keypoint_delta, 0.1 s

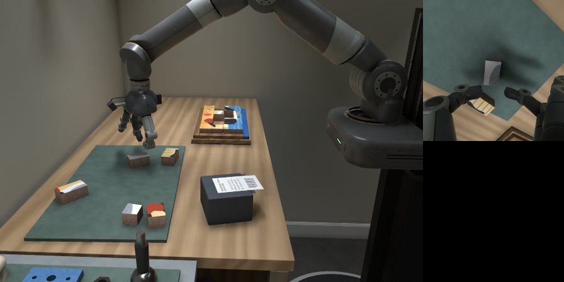R -212 448 1110, -1 100 3, -50 -3 86, 41, tips 0 -33 158, 30 122 159, 0 31 161, -30 123 159. Base. Camera 527, 0 37 93, 100 0 0

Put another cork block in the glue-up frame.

R488503489497500500502500502t500500500i500503497m500500500r500503497 B500500500
